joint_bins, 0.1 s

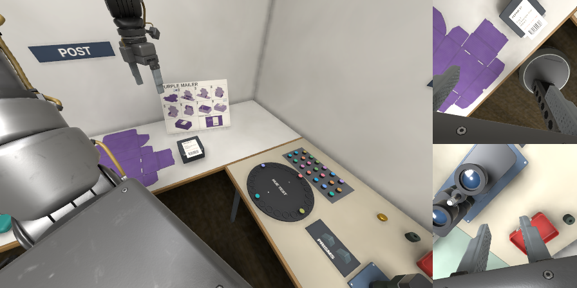R joints 132 54 -128 120 -77 19 31, 437 -392 1077, 1 0 -100, 87 49 1, 38. L joints -3 142 2 102 -73 50 112, 372 529 1269, 0 0 -100, 0 -100 0, 110. Torso joints 764. Base. Head 37 44. Camera 116 50 1464, 58 43 -69, 60 -80 0

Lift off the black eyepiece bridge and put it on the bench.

130 133 130 143 127 126 183 87 127 128 128 128 128 128 128 255 128 128 128 128 128 128
